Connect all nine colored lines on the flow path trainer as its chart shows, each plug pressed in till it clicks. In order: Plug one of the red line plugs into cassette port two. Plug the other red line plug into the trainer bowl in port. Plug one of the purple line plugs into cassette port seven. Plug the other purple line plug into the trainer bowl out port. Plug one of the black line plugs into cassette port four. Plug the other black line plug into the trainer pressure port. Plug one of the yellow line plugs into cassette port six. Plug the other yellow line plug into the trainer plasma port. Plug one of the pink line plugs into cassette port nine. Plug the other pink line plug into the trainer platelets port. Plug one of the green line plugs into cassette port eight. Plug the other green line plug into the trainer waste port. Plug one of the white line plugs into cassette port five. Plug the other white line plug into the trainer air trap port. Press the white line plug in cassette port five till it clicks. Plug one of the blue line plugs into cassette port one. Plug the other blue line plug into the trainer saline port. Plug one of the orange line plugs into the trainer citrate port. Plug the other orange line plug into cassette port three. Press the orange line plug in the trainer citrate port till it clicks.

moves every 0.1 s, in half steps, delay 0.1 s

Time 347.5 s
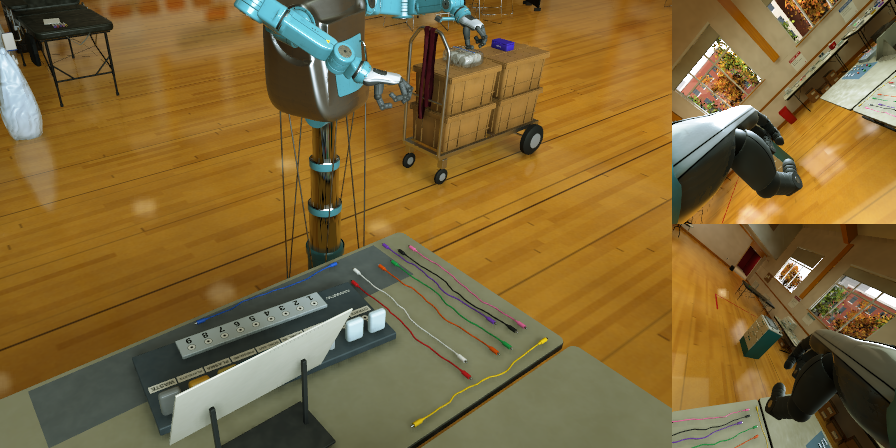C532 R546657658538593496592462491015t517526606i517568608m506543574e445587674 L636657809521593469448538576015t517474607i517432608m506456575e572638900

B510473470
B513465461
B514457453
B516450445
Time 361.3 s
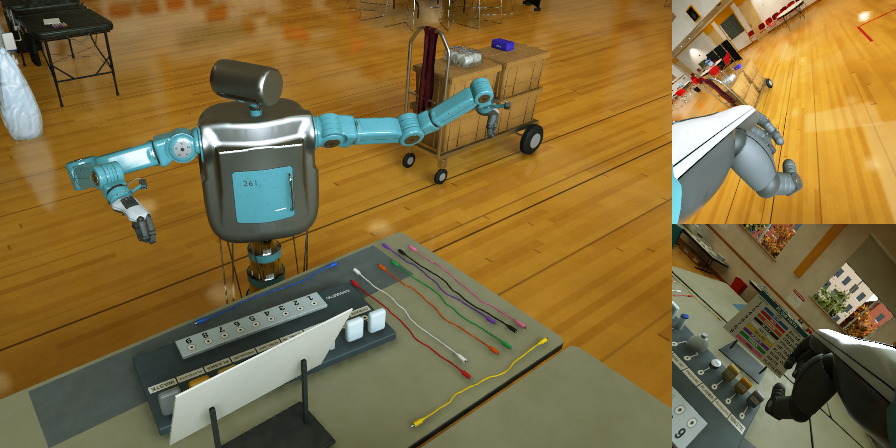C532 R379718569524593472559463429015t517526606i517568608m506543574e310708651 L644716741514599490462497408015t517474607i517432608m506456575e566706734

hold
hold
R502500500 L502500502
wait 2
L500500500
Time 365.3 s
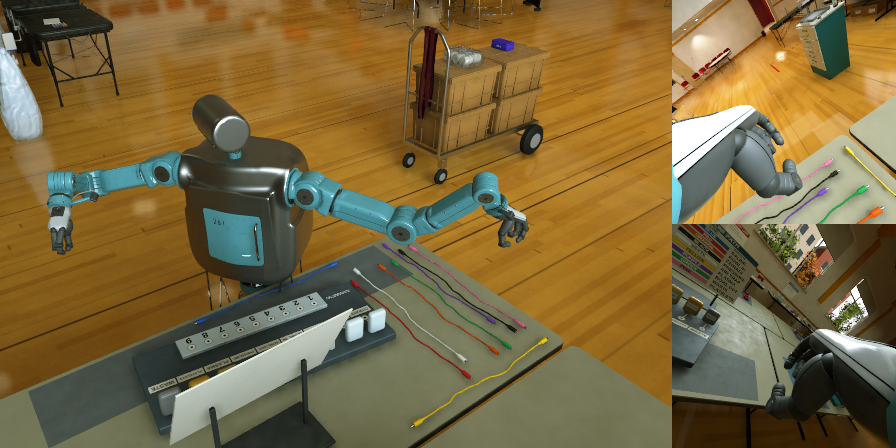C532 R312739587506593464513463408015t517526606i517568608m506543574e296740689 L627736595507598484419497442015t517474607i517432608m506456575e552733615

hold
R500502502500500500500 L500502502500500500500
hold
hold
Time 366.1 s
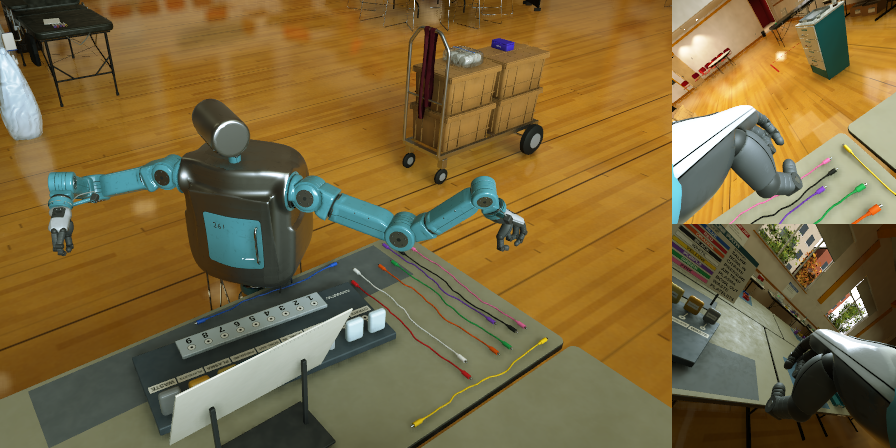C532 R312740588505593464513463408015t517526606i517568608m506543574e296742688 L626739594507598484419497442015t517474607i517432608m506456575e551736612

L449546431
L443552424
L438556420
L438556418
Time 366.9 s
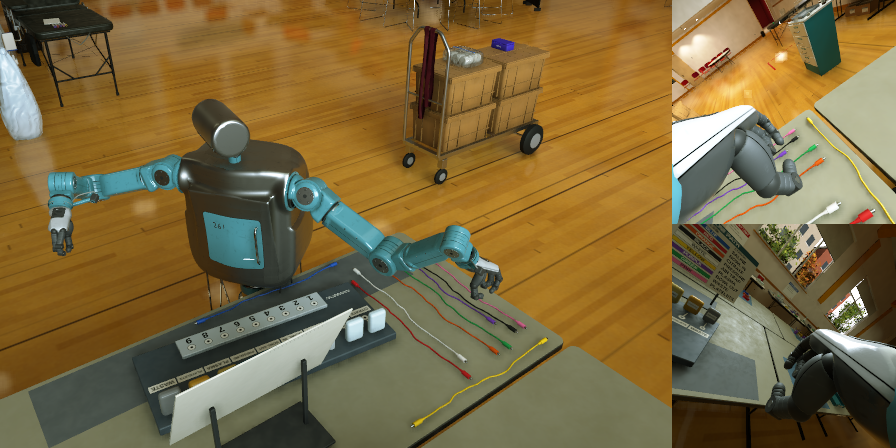C532 R312740588505593464513463408015t517526606i517568608m506543574e296741688 L603760563508598484419497442015t517474607i517432608m506456575e540752603

L452568437
L463580452
L478594471
L491602485
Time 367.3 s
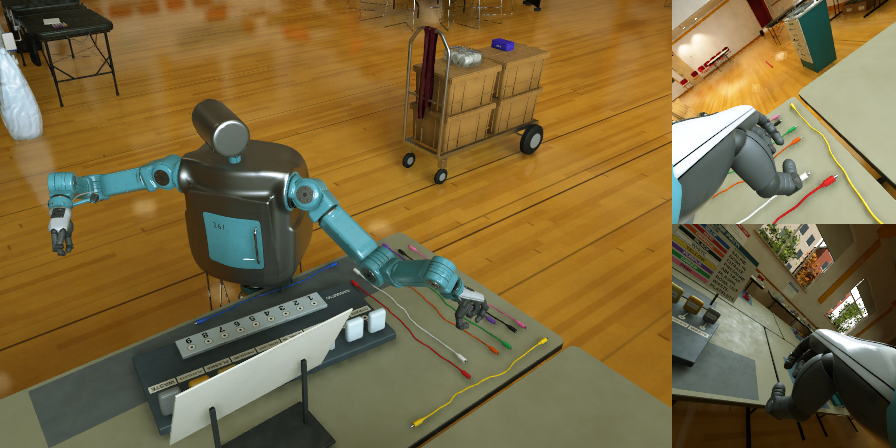C532 R312740588505593464513463408015t517526606i517568608m506543574e296741688 L594772550508598484419497442015t517474607i517432608m506456575e533757598

L498604494
L500596500
L500574502
L500552502
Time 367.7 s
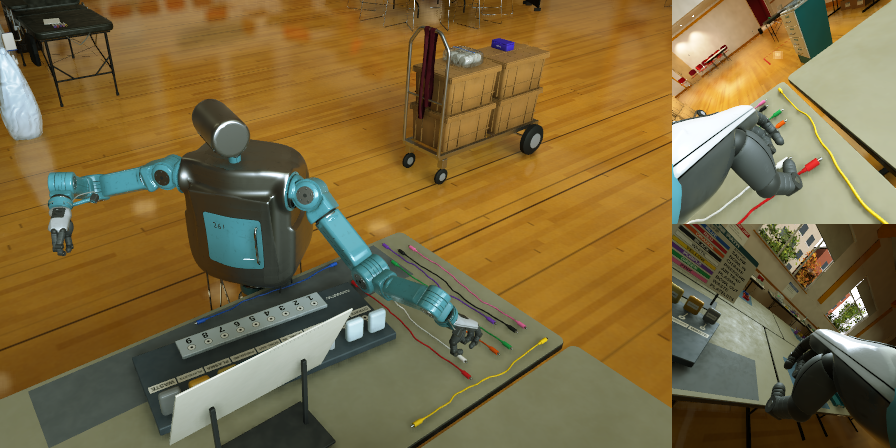C532 R312740588505593464513463408015t517526606i517568608m506543574e296742688 L592795547507598484419497442015t517474607i517432608m506456575e527765599

L500530500
L500516500
hold
hold
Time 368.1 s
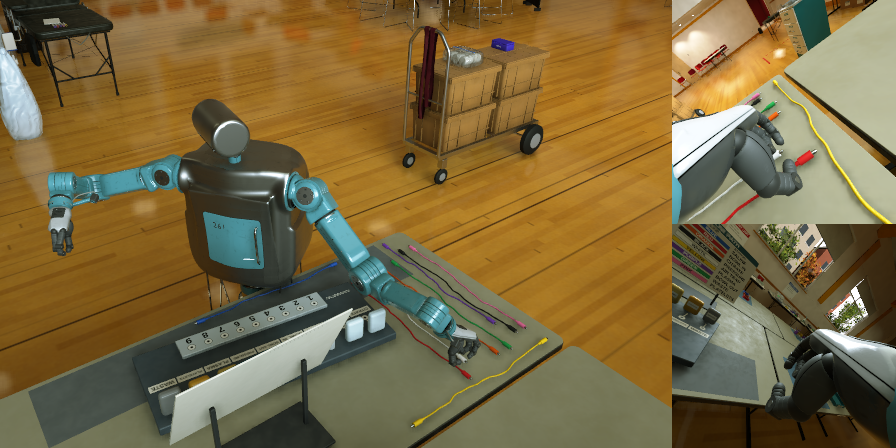C532 R312740588505593464513463408015t517526606i517568608m506543574e296742688 L592803547508598484419497442015t517474607i517432608m506456575e526767600

hold
hold
hold
L498500500
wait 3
L502512496
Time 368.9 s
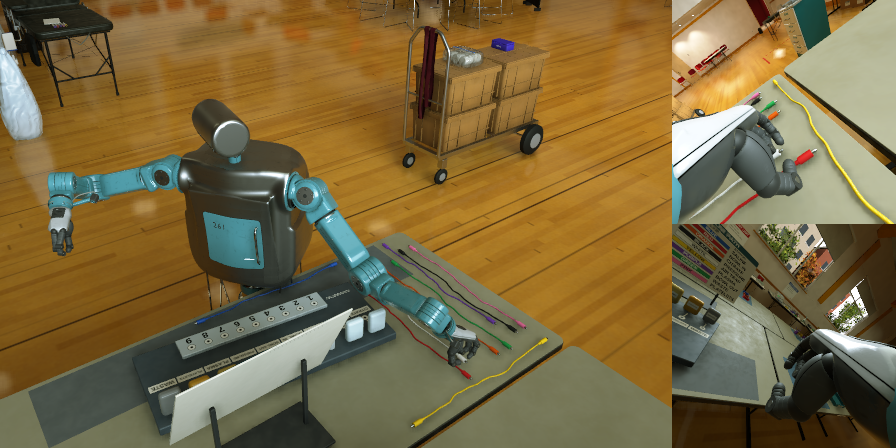C532 R312740588505593464513463408015t517526606i517568608m506543574e296742688 L592803547508598484419497442015t517474607i517432608m506456575e526767600

L503524492
L505534490
L507540489500498500500
L505538492
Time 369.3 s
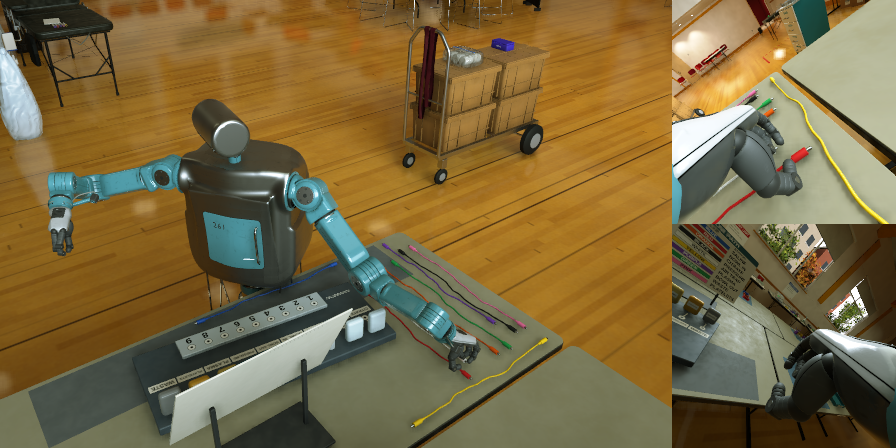C532 R312740588505593464513463408015t517526606i517568608m506543574e296742688 L592807546508598484419497442015t517474607i517432608m506456575e526766599

L502530496
L500522500
L500514500
hold
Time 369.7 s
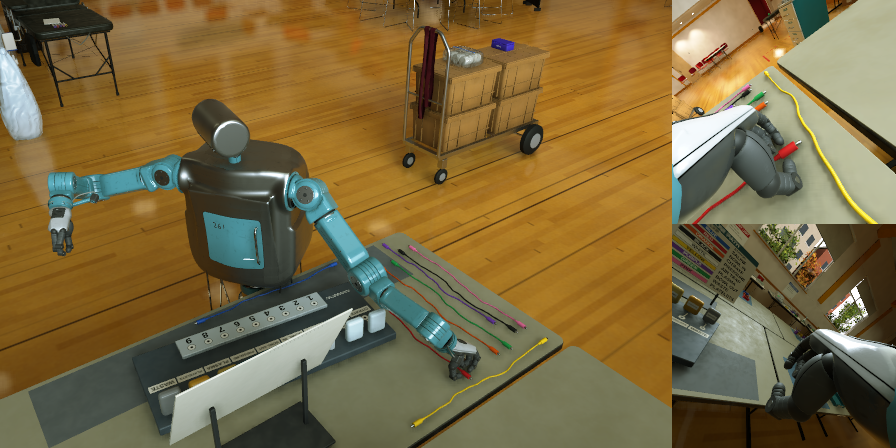C532 R312740588505593464513463408015t517526606i517568608m506543574e296742688 L593814545508598484419497441015t517474607i517432608m506456575e525765597

hold
Lt501497500i500502501
Lt501495500i500504501
L498506500
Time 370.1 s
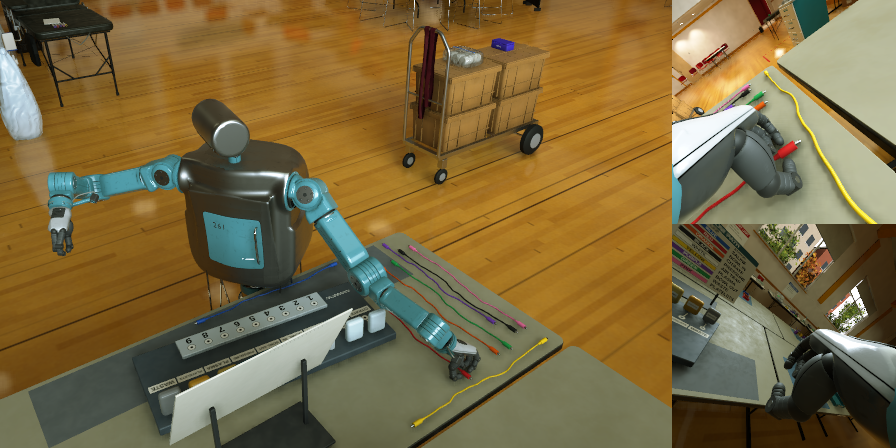C532 R312740588505593464513463408015t517526606i517568608m506543574e296742688 L593814545508598484419497441014t517473607i517433607m506456575e525765597

L498506500t500497500i500505501
Li501505501
Lt500498500
Lt500498500i500505500
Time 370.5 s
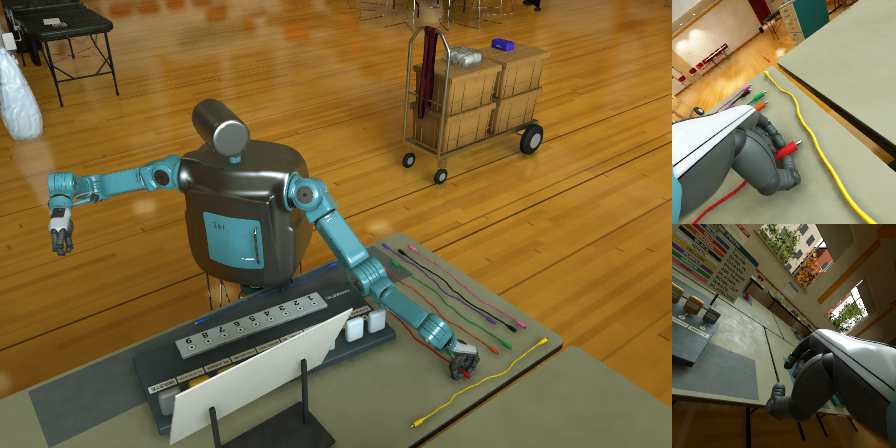C532 R312740588505593464513463408015t517526606i517568608m506543574e296742688 L593814545508598484419497441007t517469607i518439608m506456575e525765597

Lt500497500i500505500
Lt500497500
Lt500500499i500500499m500500499
Lt500498498i500502498m500500498
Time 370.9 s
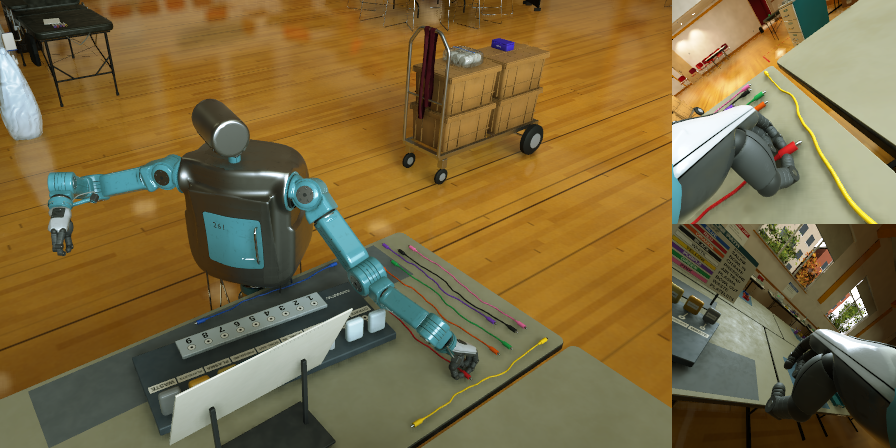C532 R311740588505593464513463408015t517526606i517568608m506543574e296742688 L593814545508598484419497441003t518467607i518442608m506456575e525765597

Lt501496498i501504498m500500497
L498504500498500500500m500500497
L498504500494500496500t501496499i501505499m500500497
L498504500485500491500t500495498m500500497
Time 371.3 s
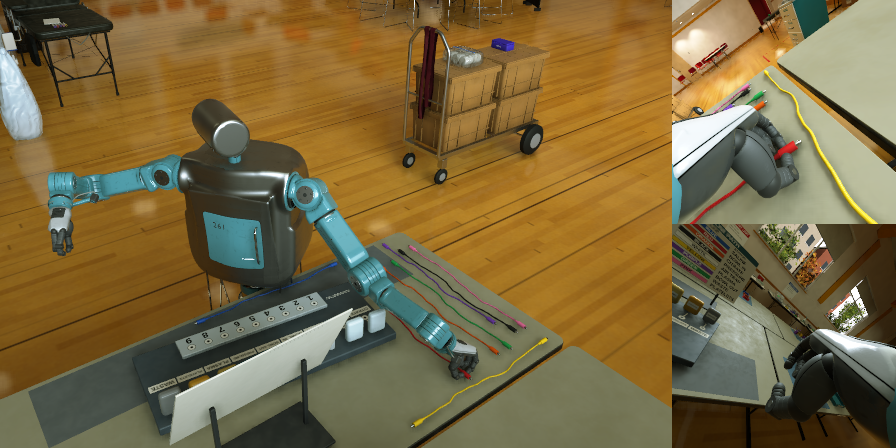C532 R312740588505593464513463408015t517526606i517568608m506543574e296742688 L593814545509598483419497441002t518466606i519443607m506456571e525766598

L498506500477500486500m500500497
L498506500473498480500i500505498m500500497
L498506500473498480500e485540547
L500506500477500486500i501505498m500500497
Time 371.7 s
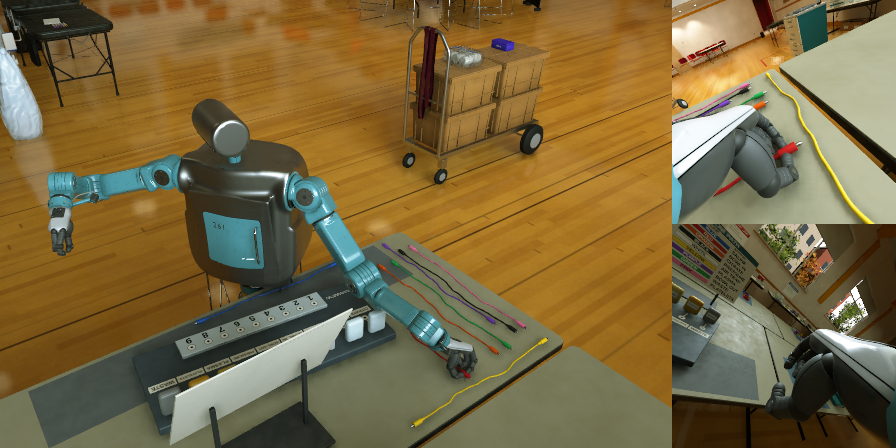C532 R312740588505593464513463408015t517526606i517568608m506543574e296742688 L593814544520592467419497441002t518466606i519443607m506456567e522773605

L500500498500500500500
Lm500500497
hold
hold
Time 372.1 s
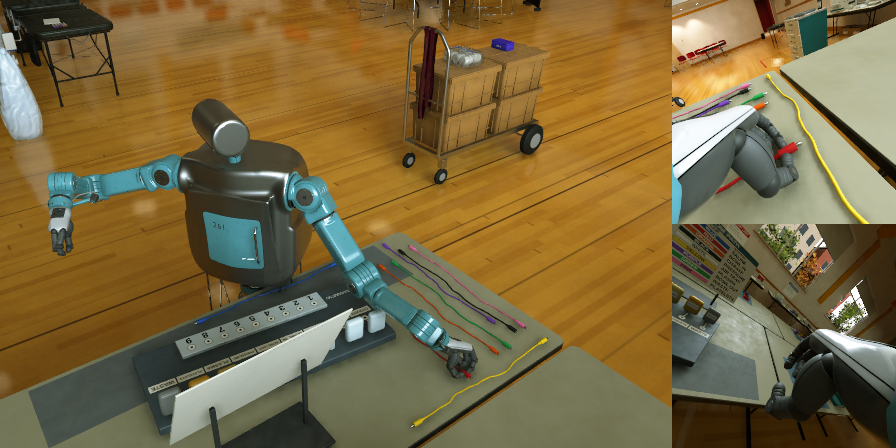C532 R311740588505593464513463408015t517526606i517568608m506543574e296742688 L593813544521592467419497441002t518466606i519443607m506456564e522774606

Lm500499499
hold
Le523492516
Lt501496498e546482529
Lt501497499i501504499e554472532
Lt501496498i501505498e554464526
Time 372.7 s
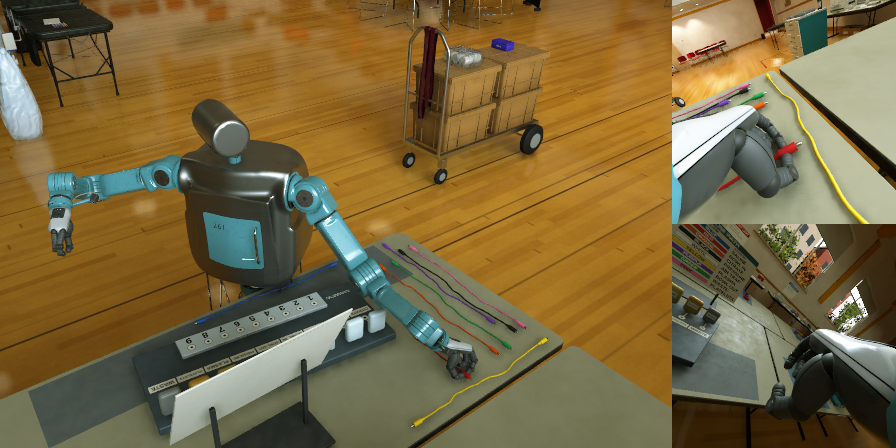C532 R312740587505593464513463408015t517526606i517568608m506543574e296742688 L593814544521592467419497441002t518466606i519443607m506455563e526773609

Le552458523
Lt500495498i500506497e549454517
Le547450513
Le543446507
